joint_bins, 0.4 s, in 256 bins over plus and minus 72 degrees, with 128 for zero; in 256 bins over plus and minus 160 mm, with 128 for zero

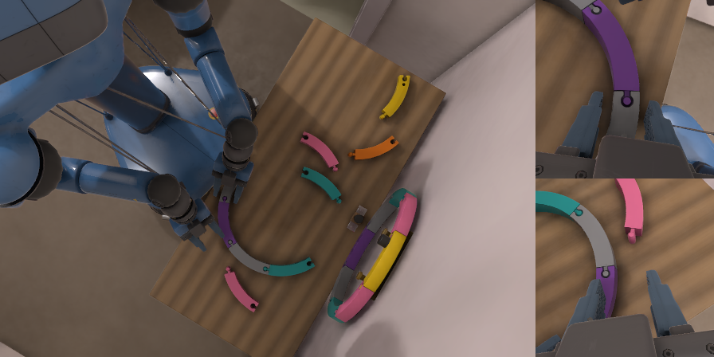R joints -28 -25 135 -28 -79 42, 392 -167 83, 64 -19 -74, -28 -96 0, 47. L joints -29 -16 118 28 -72 -44, 351 -50 29, 21 -63 -75, -95 -31 -1, 47. Torso joints 656. Base. Camera 461 -7 1462, -3 4 -100, 79 61 0

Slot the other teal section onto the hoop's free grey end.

126 129 127 128 127 128 128 137 129 145 117 107 110 129 128 128 128 128
